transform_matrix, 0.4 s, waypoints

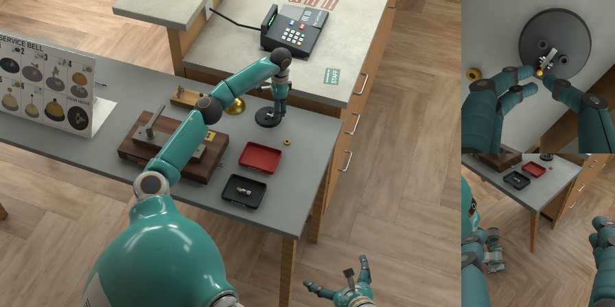R 344 -323 271, 28 78 -56, 96 -26 11, 126, tips 0 -75 146, 12 74 147, -12 74 147. L 662 360 44, -8 -8 -99, 46 88 -11, 8, tips 0 14 145, 12 -14 147, -12 -7 144. Base. Camera -147 -720 1520, 30 54 -79, 84 -54 -5
right matrix: 0.055 0.959 0.277 0.344 0.565 -0.259 0.784 -0.323 0.824 0.113 -0.556 0.271; gripper: 0.126; thumb: 0.000 -0.075 0.146; index: 0.012 0.074 0.147; middle: -0.012 0.074 0.147
left matrix: -0.884 0.461 -0.084 0.662 0.467 0.881 -0.080 0.360 0.038 -0.110 -0.993 0.044; gripper: 0.008; thumb: 0.000 0.014 0.145; index: 0.012 -0.014 0.147; middle: -0.012 -0.007 0.144
base: 0.000 0.000 0.000

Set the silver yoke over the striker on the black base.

right matrix: 0.055 0.959 0.277 0.344 0.564 -0.259 0.784 -0.323 0.824 0.113 -0.556 0.271
left matrix: -0.850 0.522 -0.071 0.629 0.527 0.847 -0.068 0.401 0.025 -0.095 -0.995 0.082; gripper: 0.053; thumb: 0.000 0.035 0.145; index: 0.012 -0.035 0.147; middle: -0.012 -0.035 0.147
